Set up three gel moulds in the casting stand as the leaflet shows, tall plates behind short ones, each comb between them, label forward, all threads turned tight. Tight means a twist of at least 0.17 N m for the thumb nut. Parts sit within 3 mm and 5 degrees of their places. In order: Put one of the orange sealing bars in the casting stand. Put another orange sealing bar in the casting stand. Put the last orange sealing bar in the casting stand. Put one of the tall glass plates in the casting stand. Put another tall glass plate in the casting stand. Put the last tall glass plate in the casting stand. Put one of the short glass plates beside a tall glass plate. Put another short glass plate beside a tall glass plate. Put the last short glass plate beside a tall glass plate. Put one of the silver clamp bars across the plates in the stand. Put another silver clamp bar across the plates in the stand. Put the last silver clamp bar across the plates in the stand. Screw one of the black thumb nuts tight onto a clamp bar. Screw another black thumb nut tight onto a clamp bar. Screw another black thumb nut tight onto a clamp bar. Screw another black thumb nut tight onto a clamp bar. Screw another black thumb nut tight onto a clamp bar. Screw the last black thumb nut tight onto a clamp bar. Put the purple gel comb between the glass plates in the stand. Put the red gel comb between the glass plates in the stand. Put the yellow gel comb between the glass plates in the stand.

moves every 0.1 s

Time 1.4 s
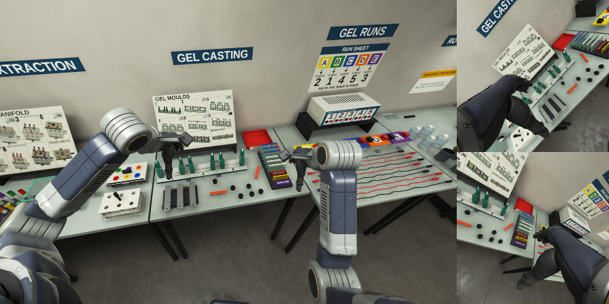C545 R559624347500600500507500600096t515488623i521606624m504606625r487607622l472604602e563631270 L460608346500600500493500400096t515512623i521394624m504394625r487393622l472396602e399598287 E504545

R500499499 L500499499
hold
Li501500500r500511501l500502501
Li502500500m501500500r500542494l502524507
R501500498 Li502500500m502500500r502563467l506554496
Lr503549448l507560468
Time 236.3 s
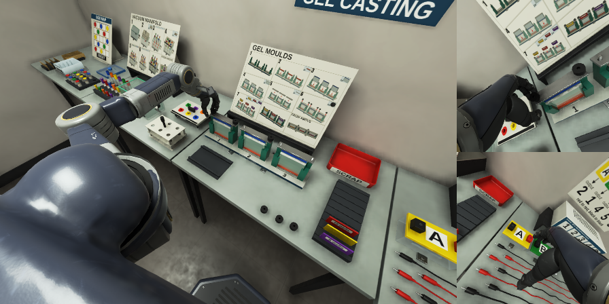C549 R638605260501600499560500580096t515488623i521606624m504606625r487607622l472604602e611595172 L483624414499600501444501417035t515475624i524422626m504428626r490459566l478460560e423572328 E537549

L524499497i501513498e513498510
L506499505i500506499m501506498e511497509
L488499511i500501500m500502499
L488501508i500498501
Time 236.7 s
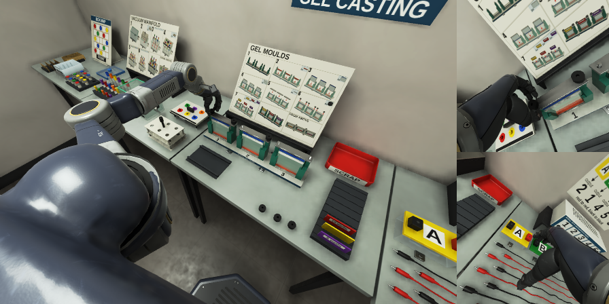C549 R637605261500600500560500580096t515488623i521606624m504606625r487607622l472604602e610595174 L483624417499600500442500418030t515476625i524432625m506431625r490459566l478460560e424572332 E537549

hold
Li500499500
hold
hold
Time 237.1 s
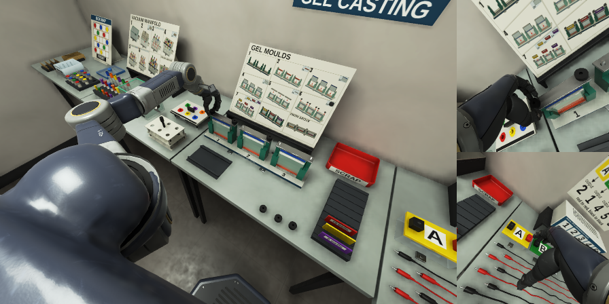C549 R637605261500600500560500580096t515488623i521606624m504606625r487607622l472604602e610594174 L484624418500600500442500419030t515476625i524431625m507431625r490459566l478460560e425572332 E537549

hold
L499499499
hold
hold
L500498498
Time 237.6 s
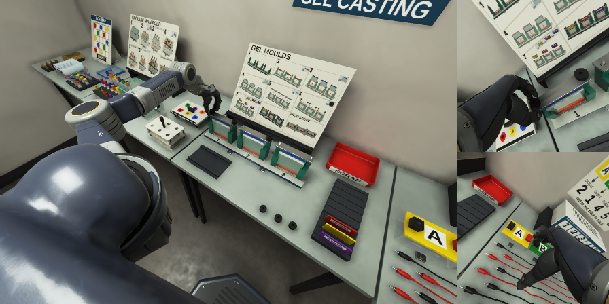C549 R637605261500600500560500580096t515488623i521606624m504606625r487607622l472604602e610594174 L483624417500600500442500419030t515476625i524431625m507431625r490459566l478460560e425572332 E537549

hold
hold
L500500500500485500500
L501500500500469500500e502500501
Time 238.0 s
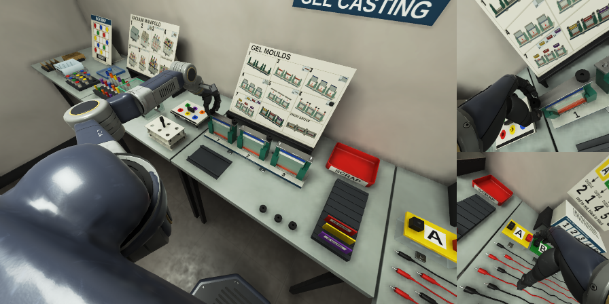C549 R637605261500600500560500580096t515488623i521606624m504606625r487607622l472604602e610594174 L484624417500600500450500414030t515476625i524431625m507431625r490459566l478460560e425571332 E537549

L502499499501462500500e509514504
L501499500501456500500e517517508
L500499501501456500500t500494500i500505500m500504500
L500498500501474500500
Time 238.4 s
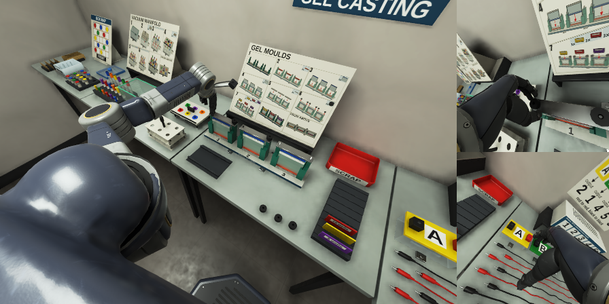C549 R637605261500600500560500580096t515488623i521606624m504606625r487607622l472604602e610594174 L484624418500600500509500400028t515475625i524432625m507432625r490459566l478460560e430575335 E537549

Lt500494500i500505500m500505500
Lt500499500i500505500m500505500
L498499499500502500500t500500499i500505500m500505500
L499500499500503500500i500505500m500499500
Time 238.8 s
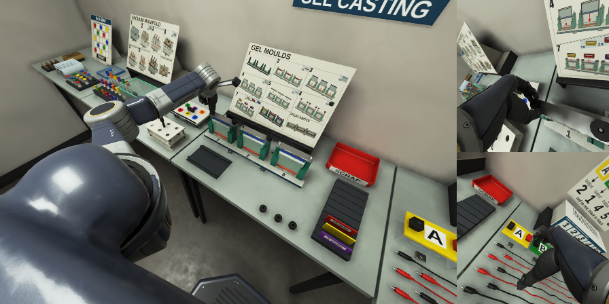C549 R637605261500600500560500580096t515488623i521606624m504606625r487607622l472604602e610594174 L484623418500600501515501401020t515472625i524438626m507437626r490459566l478460560e431575335 E537549

L500500499499504500500t500490498i499503499m500503499
L500500499499506500500t501477494i498508497m499508497r500500498l501500498
L500499499500509500500t502474492i498510496m499511495r500500497
L499499499501510500500l501500497
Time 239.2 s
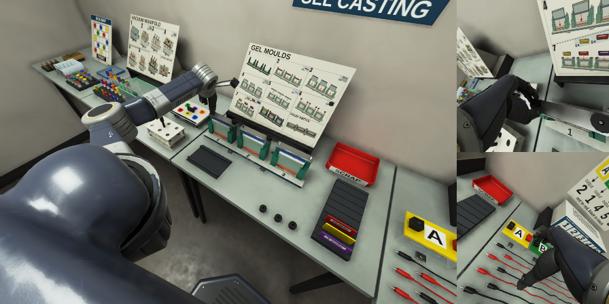C549 R637605261500600500560500580096t515488623i521606624m504606625r487607622l472604602e610594174 L484623418500600500506500400017t516470624i524438626m506438625r491459564l479460558e430576335 E537549

L499500499500511500500t501474490i498513495m500512495r499500497
L500499499500510500500t501471488i497514494m500512494r499500497l500500498
L500499499500508500500t500469487i497516494m500514494r500500497l500500498
L500499499500507500500r500500497l500500498
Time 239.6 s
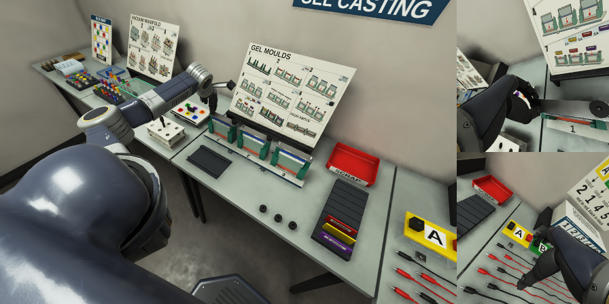C549 R637605261500600500560500580096t515488623i521606624m504606625r487607622l472604602e610594174 L484623418500600500491500400015t518469624i523439625m506438625r490460561l479460555e428576333 E537549

L499499500500506500500l500499498
Lm499514493r500499497l500499498
hold
Lt497469486l500499498
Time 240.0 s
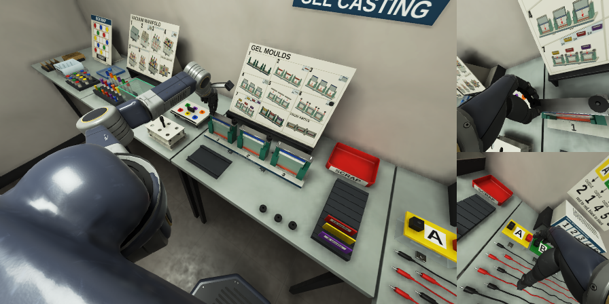C549 R637605261500600500560500580096t515488623i521606624m504606625r487607622l472604602e610594174 L484623418500600500486500401015t519469624i524440625m505439625r490459557l478459552e428577333 E537549

hold
L499499499500501500500r500499499
L499499499500503500500e499497500
L499499500500505500500
L499499500500505500500t496470487r499499499
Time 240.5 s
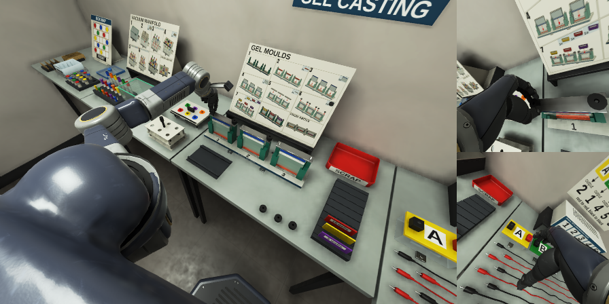C549 R637605261500600500560500580096t515488623i521606624m504606625r487607622l472604602e610594174 L484623418500600500482500402015t519468624i524440625m505438625r490458556l478458551e427576333 E537549

L499499500501505500500
L499499500501506499500
L499499500500506499500
L499499500500506500500t494470487
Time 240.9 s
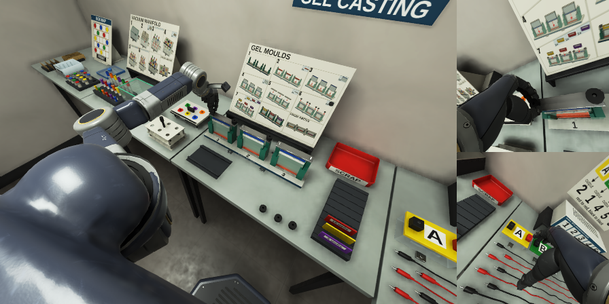C549 R637605261500600500560500580096t515488623i521606624m504606625r487607622l472604602e610594174 L484623418500600500475500403014t519468624i524440625m505439624r490457556l478458551e426577332 E537549

L499499500500506500500
L499499500500506500500
L499499500500506500500
L499499500500506500500
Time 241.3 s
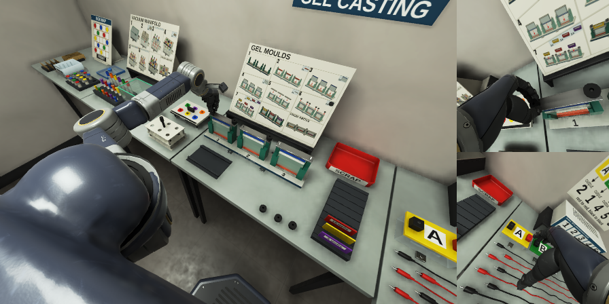C549 R637605261500600500560500580096t515488623i521606624m504606625r487607622l472604602e610594174 L484623418500600500467500406014t519468624i524440625m505439624r490457556l478458551e426578332 E537549

L499499500500506500500t492470487i498514494
L499499500500506500500
L499500500501506500500
L499499500501506500500
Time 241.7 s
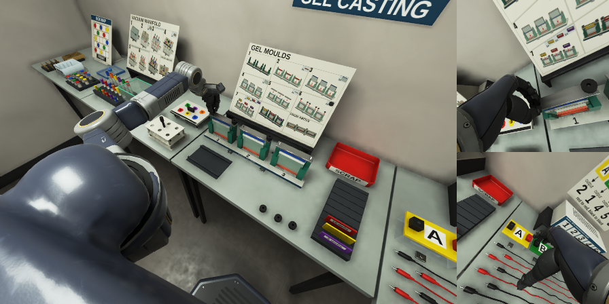C549 R637605261500600500560500580096t515488623i521606624m504606625r487607622l472604602e610594174 L484623418500600500459500409014t519469624i525441625m505439624r490457556l478458551e426579332 E537549

L499499500500506500500t491470486i497513495m501513494
L499500500500506500500
L498499500500505500500e501498501
L498499500500503500500e500496501
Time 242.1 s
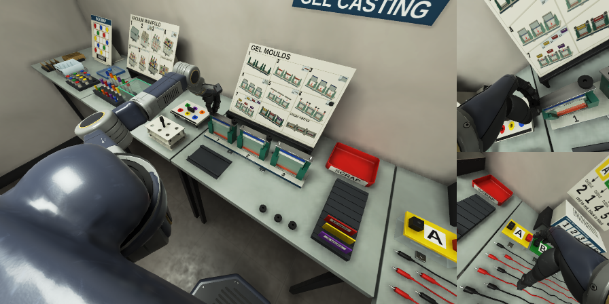C549 R637605261500600500560500580096t515488623i521606624m504606625r487607622l472604602e610595174 L484624417500600500452500412014t518468624i524441624m506438625r490457556l478458551e426579332 E537549

Lt490471487i497511496
hold
hold
L499500499500500500500
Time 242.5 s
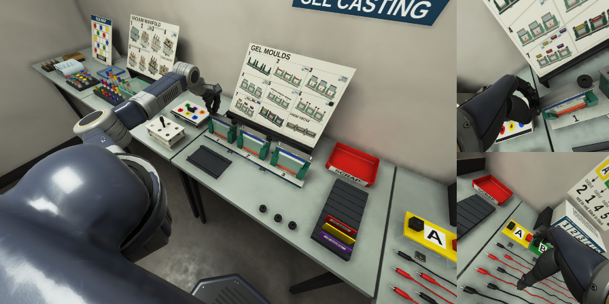C549 R637605261500600500560500580096t515488623i521606624m504606625r487607622l472604602e610595174 L484624417500600500452500412014t518468624i524441625m506437625r490457556l478458551e426578332 E537549

hold
Lt490471486i498512495m500515493
hold
Lt494476491i498509497m500513495
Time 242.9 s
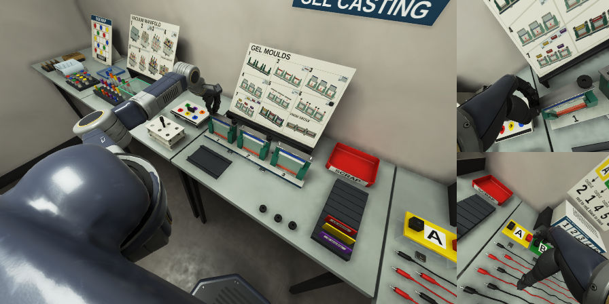C549 R637605261500600500560500580096t515488623i521606624m504606625r487607622l472604602e610595174 L484624417500600500452500412014t516468624i524442624m506437625r490457556l478458551e426578331 E537549

L498499501t497491497i499503499m500505498
L497499501500502500500t501500500i500499500m500499500
Lt500501500i500498500m500498500
L498499500t499502500i500497500m500496500
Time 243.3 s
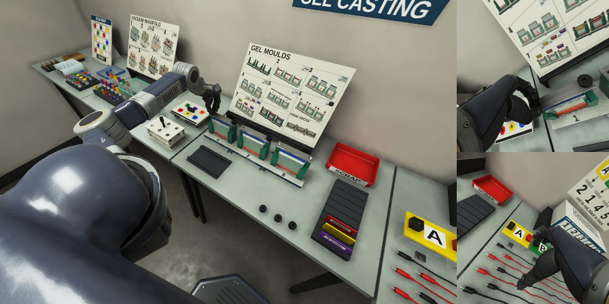C549 R637605261500600500560500580096t515488623i521606624m504606625r487607622l472604602e610595174 L484623418500600500451500413018t519471624i524439625m506436625r490457556l478458551e426578332 E537549

Lt498503500i500496500m500496500
Lt497508499i500491500m500493500r500502503l500500502
Lt497507499m500496500r500502506l500501503
Lt498504500r500501505l501503504
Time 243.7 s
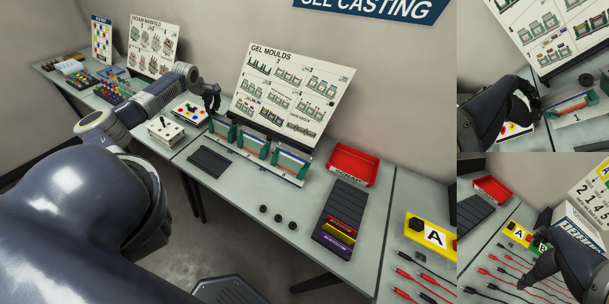C549 R637605261500600500560500580096t515488623i521606624m504606625r487607622l472604602e610595174 L484623418500600500451500413030t517476624i524432625m506430625r490459558l478459552e426578331 E537549

Ll501502505
Lr500500502l500500503
Lt500499500r500500502l500499503
L500499499r500500502l501500502
